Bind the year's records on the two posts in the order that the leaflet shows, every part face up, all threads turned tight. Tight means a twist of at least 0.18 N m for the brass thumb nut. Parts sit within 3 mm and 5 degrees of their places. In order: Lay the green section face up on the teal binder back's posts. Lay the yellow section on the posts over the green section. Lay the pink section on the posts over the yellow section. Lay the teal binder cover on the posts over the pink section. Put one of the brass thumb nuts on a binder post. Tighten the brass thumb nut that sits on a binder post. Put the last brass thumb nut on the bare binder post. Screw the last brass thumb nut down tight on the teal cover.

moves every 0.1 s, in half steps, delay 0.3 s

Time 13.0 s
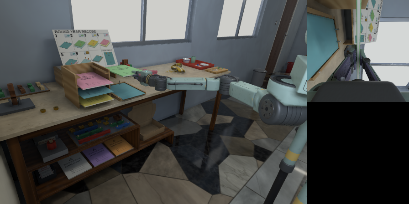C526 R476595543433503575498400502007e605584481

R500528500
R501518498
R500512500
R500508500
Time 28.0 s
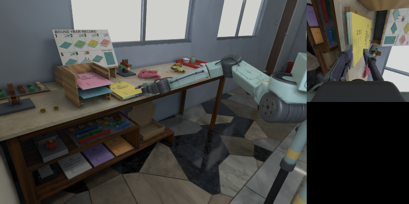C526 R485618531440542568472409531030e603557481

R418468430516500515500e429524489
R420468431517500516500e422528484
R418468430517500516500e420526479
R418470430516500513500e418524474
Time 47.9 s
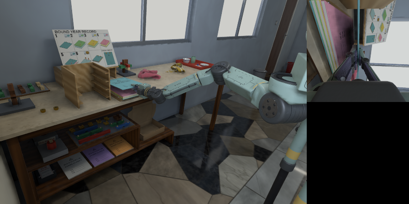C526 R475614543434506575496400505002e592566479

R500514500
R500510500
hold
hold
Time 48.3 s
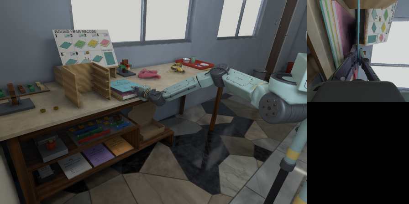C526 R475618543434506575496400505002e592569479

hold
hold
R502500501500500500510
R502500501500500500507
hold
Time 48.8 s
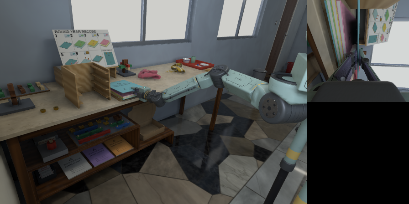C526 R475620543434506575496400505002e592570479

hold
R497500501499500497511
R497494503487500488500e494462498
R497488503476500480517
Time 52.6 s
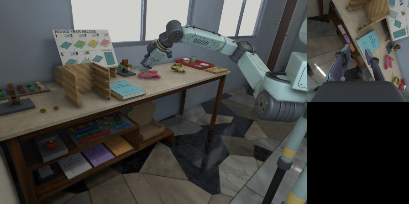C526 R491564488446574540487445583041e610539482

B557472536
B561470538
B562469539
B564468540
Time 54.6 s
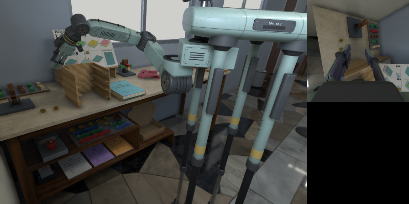C526 R382565482435574515454445570041e494539523

hold
R493504501498500495500
R485512505497500486500
R475522507496500477500
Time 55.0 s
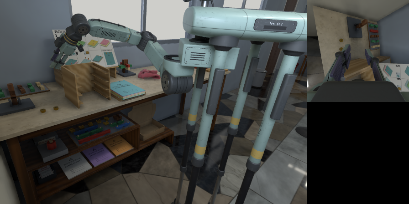C526 R382564482435574515454445570041e494539523

R469528507494500472500
R467532508492500467500
R467538508491500464500
R474544507493500465500
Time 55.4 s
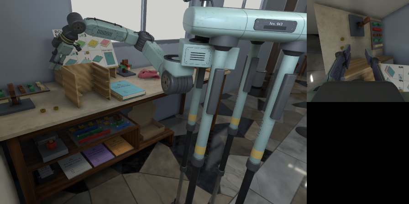C526 R379567483442580514450451571041e489540521

R483550504493500465500e442510455
R495556502493500465500e448514458
R500560500493500465500e450522458
R503566499493500465500e450530458
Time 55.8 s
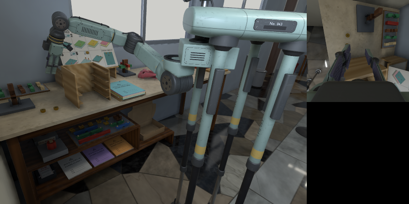C526 R373573484461591509440467573041e476542513

R503570497492500467500e453532457
R503580499494500476500
R500584500
R500568500501500498500
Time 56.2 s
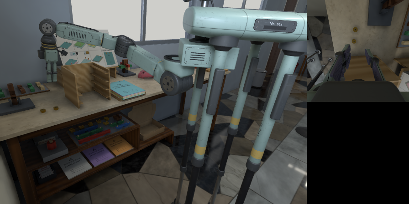C526 R372587484489599502434491575041e465546504

R502546501
R500524500
hold
hold
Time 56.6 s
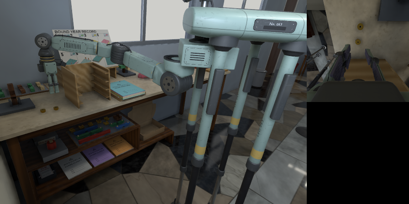C526 R373603484500600500433500575041e461555501

hold
hold
hold
hold
hold
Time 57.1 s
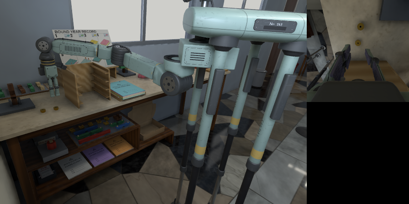C526 R373606484500600500433500575041e461557502

R500514500500500500497
R500532500500500500496
R500556500e501522507
R499570502e503528510
R501574503e500532506
R499568502
R500552500
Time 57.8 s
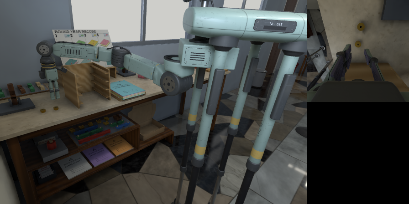C526 R373612484500600500433500575037e461559503

R500534500
R500518500
hold
hold
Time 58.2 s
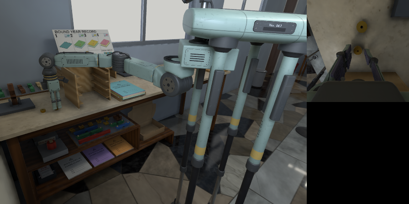C526 R373626484500600500433500575037e461566504

R500500500500500500475
hold
hold
hold
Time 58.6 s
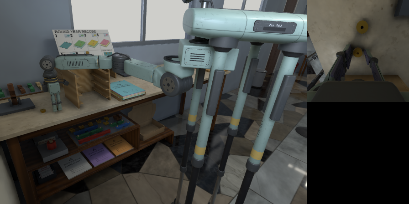C526 R372629484500600500433500575037e461567504

hold
hold
hold
hold
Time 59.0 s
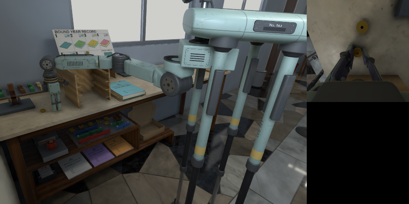C526 R372629484500600500433500575024e461567504

hold
hold
R500482500
R500460500
R500430500e499462497
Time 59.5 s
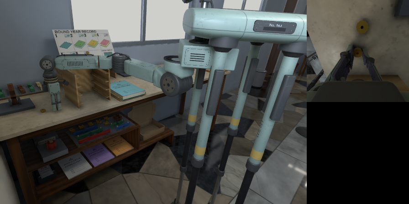C526 R372629484500600500433500575023e461567504

R500410500e499450493
R501396498e498446488
R501396498e498450484
R500388500501500503500e500444485
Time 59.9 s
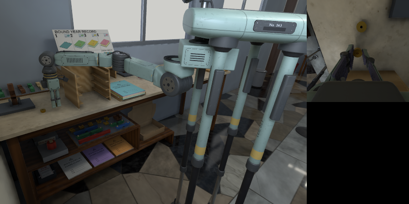C526 R372621484500600500433500575023e461564504

R499390502504500506500e505444487
R500392500511500515500e518438499
R499398502519500523500
R503400510523500529500
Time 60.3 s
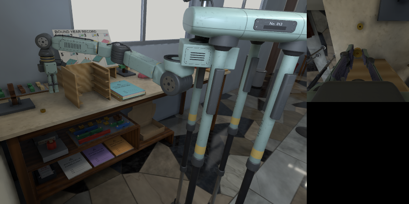C526 R373599484499600500433499575023e461552501

R510404519522500530500
R525426540520500530500
R539444563519500527500e574486562
R553468582517500522500e583506572
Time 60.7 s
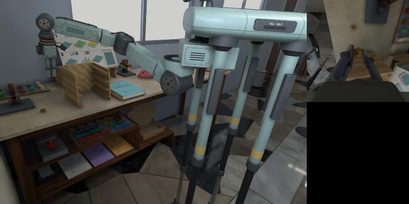C526 R373577485484598512435480573023e467540502

R557486588514500519500e589510568
R559496590513502516500e596508562
R562494592513502516500e599510555
R562494592511500515500e601514549
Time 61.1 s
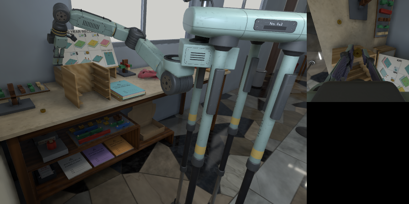C526 R380564497465590526441457569023e482536514

R560498591509500514500e598518541
R560498591508500512500e592522535
R563498590508500507500e588522527
R562498587503500503500e581520519
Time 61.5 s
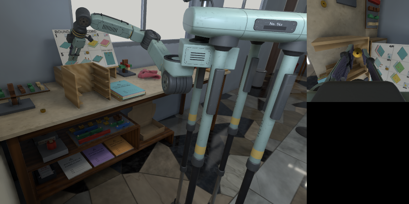C526 R393563516454582534448444564023e502538526

R561500589e576522515
R562500592499500497500e566522512
R563502590496500494500e555518507
R561504589493502491500e543514505
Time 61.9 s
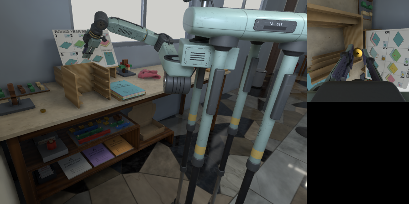C526 R406563535449577538451438561023e521543532

R562504587492502488500e532510502
R564504588489500485500e522504500
R564506588488500482500e513502499
R563506590488500482500e503496499
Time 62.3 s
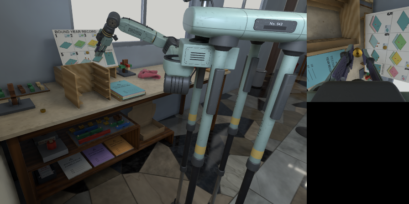C526 R419563554452580535449442563023e533547534

R564508588488502482500e496496499
R562518583487502480500e481492499
R557536577486500477500e475492498
R540566557484500474500e463500500
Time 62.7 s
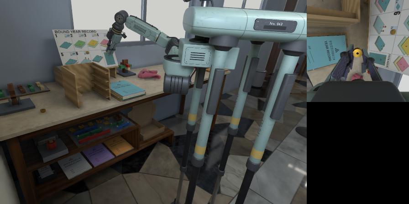C526 R432564572461588528443454568023e536547534

R524588531483500474500e455516504
R510606513481500473500e448530505
R504610501483500474500e448536505
R501606498484500476500e449540503
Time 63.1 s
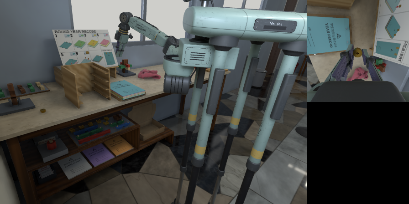C526 R444572588476595517437471572023e531547534

R501594498487500480500e455538499
R501574498492500488500e473530502
R500550500498500495500
R500522500
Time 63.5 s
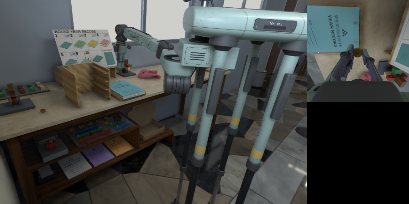C526 R445594589494600504434493575023e520554535

hold
hold
hold
R499514504
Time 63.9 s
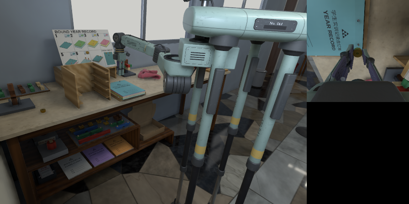C526 R446606589500600500433500575023e517559535

R498530506
R497546503
R497548501
R500538500
R502526501
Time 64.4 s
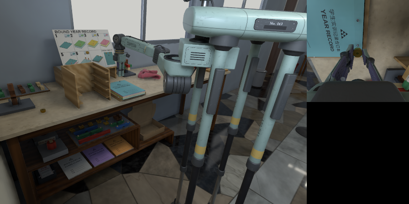C526 R445609590500600500434500575023e517560536

R500516500
R500510500500508500500
R500506500500546500500e499498502
R500502500500588500500
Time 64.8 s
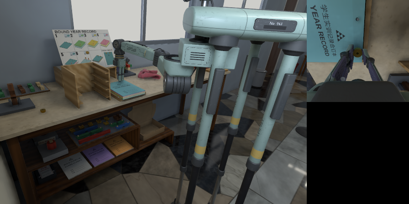C526 R445617590500600500433499575023e517565536

R500502500500610500500e498496499
R500502500500616500500
R500502500500614500500
R500502500500616500500e502500501
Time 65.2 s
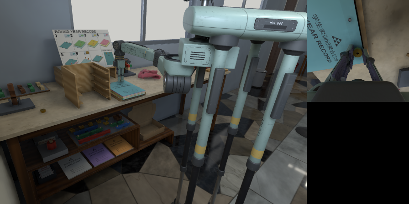C526 R445618590500600500460500592023e517565536

R500502500499616502500
R500502500499618502500
R500502500500614500500e500502500
R500502500500616500500
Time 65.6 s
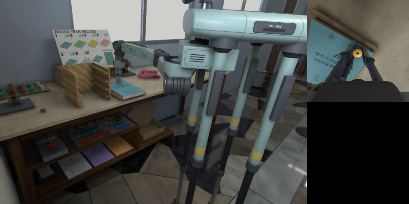C526 R445618590500600500540500592023e517565536

R500502500500616500500e500498500
R500502500500618500500
R500502500500618500500e500498500
R499502502499616502500
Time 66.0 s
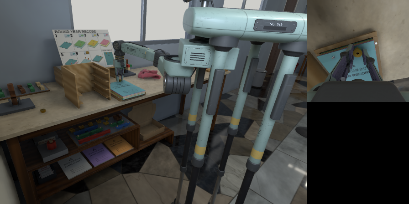C526 R445618590500600500595500532023e518566536

R499502502499614502500e499498502
R499502502500616500500
R499502502500618500500
R500502500500616500500e500500500
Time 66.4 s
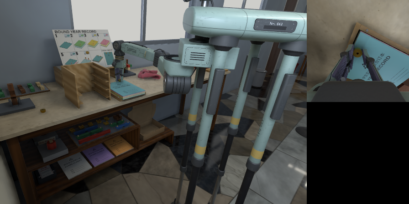C526 R445618590500600500587500451023e518566536

R499502502500614500500
R499502502500608500500
R499502502500570500500
hold
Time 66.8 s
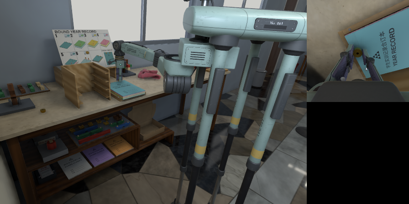C526 R445618590500600500522500403023e518566536

hold
hold
R500502500500500500510
R500502500500500500509
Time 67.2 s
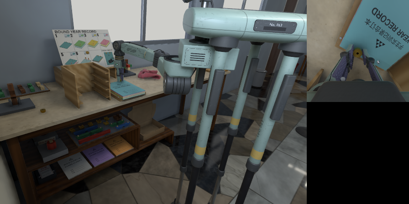C526 R445618590500600500471500404023e517566536

hold
hold
R500498500500474500500e500494500
R500500500500430500500
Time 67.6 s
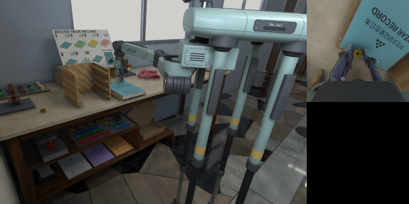C526 R445619590500600500471500404032e517566536

R502500501500398500500e502494501
R502502501500388500500
R500498500500384500500
R500500500500382500500e500498500
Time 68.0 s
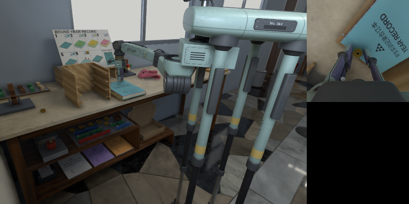C526 R445618590500600500502500400032e517566536

R500500500500386500500
R502498501500384500500
R500500500500388500500e500498500
R499500502500384500500
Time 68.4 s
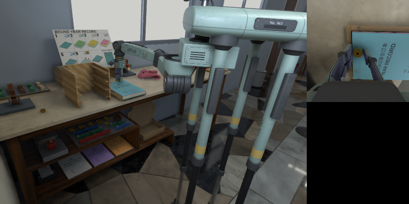C526 R445618590500600500576500435032e518566536

R499500502500384500500
R500500500500386500500e500498500
R500500500500384500500
R499498502500386500500
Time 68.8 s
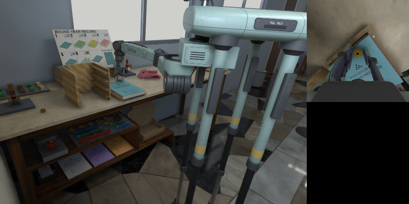C526 R445618590500600500599500511032e518565536

R499500502500384500500e498498499
R498500499500386500500
R500500500500384500500
R500500500500384500500e500498500
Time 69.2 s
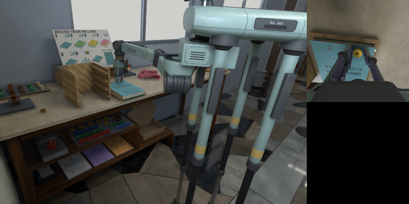C526 R445618590500600500559500581032e517566536

R498500499500386500500
R498498499502384501500
R500500500500388500500e502500501
R500500500500384500500
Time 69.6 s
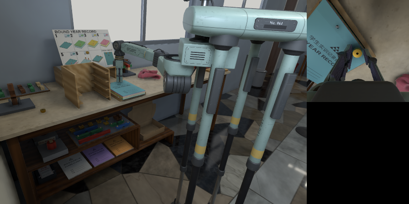C526 R445618590500600500480500598032e517565536

R498500499500386500500e500496500
R499500497500384500500
R500500500500384500500
R502500501500384500500e502498501
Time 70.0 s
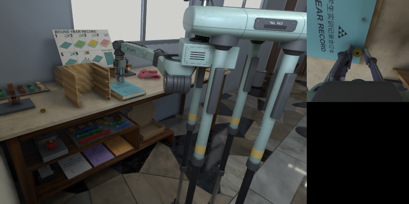C526 R445618590500600500415500552032e517565536

R500500500500384500500
R501498498500384500500
R501500498500412500500
R500502500500456500500
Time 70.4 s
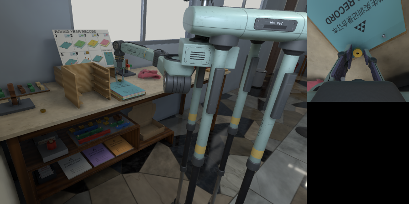C526 R445618590500600500402500482032e517565536

hold
hold
R500500500500500500480
hold
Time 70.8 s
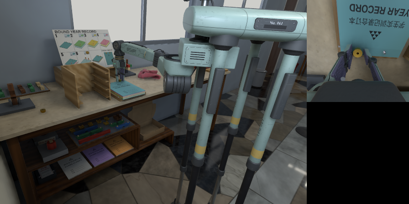C526 R445618590500600500430500428032e517566536

hold
hold
hold
hold
hold
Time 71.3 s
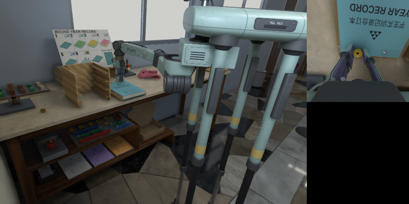C526 R445618590500600500431500428025e517566536

hold
R500500500500526500500e503492499
R500500500500570500500
R500500500500600500500
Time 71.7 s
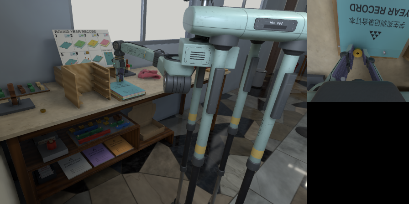C526 R445618590500600500431500428023e517566536

R499500502500612500500e501498498
R499500502500618500500
R499500502500616500500
R500500500500616500500e502500501
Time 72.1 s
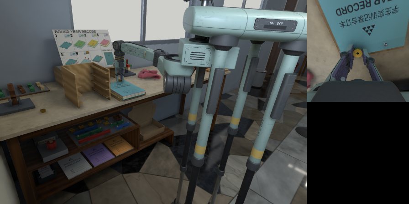C526 R445618590500600500407500462023e517566536

R500500500500614500500
R500500500500616500500e503498499
R499500502500616500500
R499500502500616500500e498498499
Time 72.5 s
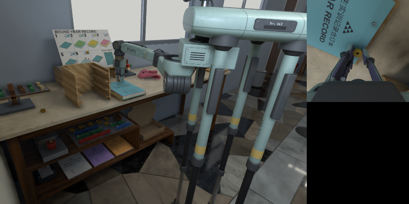C526 R445618590500600500410500543023e517565536

R500500500500614500500
R500500500500616500500
R500500500500618500500e502498501
R500500500500618500500
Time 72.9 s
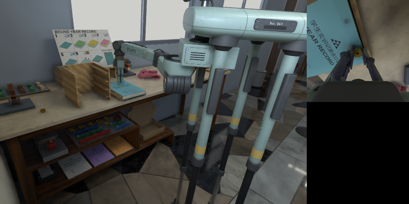C526 R445618590500600500471500596023e517565536

R500500500500614500500
R500500500500616500500e500500500
R500500500500616500500
R500500500500616500500e504498501
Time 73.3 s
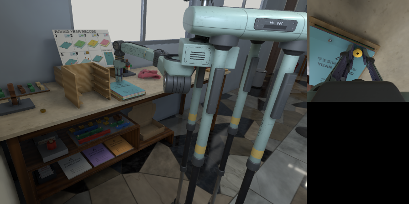C526 R445618590500600500552500585023e517565536

R500500500500614500500
R500500500500618500500e502498501
R500500500500614500500
R500500500500616500500e502498501
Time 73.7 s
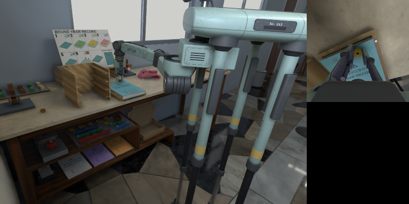C526 R445618590500600500598500520023e517566536

R500500500500616500500
R500500500500616500500
R500500500500616500500e500498500
R500500500500616500500
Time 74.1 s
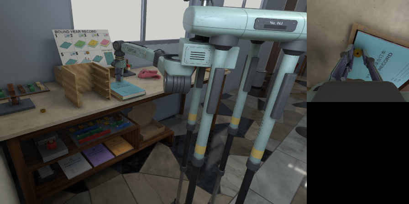C526 R445618590500600500580500441023e518566536

R500500500500618500500
R500500500500590500500e499498502
R500500500500544500500
hold
